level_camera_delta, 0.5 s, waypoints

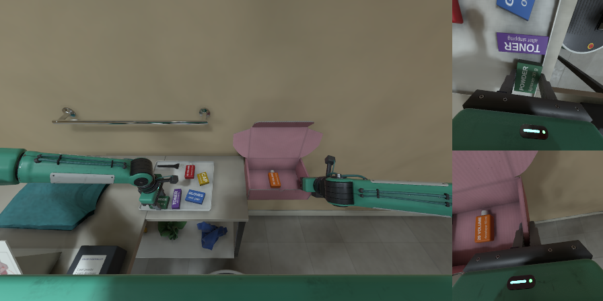R 331 595 381, 0 75 66, 100 0 0, 9. L -273 648 315, 1 100 1, -3 1 -100, 48. Base. Head 0 47. Camera 680, 0 73 68, 100 0 0

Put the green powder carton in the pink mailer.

R500499500500500501491 L538434512500480500490 B500500500
